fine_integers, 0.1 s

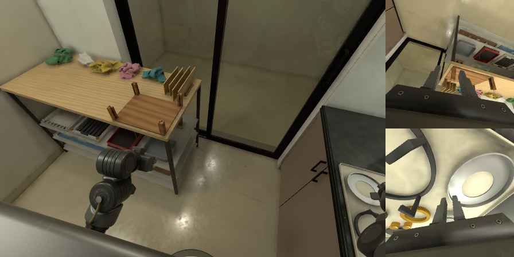R 540 -676 40, 15 -31 -94, 90 44 0, 15. L 419 270 188, 56 0 -83, 0 100 0, 44. Base. Camera 126 19 770, 63 16 -76, 25 -97 0
53962,-67608,4005,15048,24034,-2625,1451,41882,27018,18754,-13,25436,-18,4416,0,0,0

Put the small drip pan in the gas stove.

53966,-67622,2732,15038,24015,-2623,1451,41876,27028,18749,-14,25435,-19,4416,-8,0,2
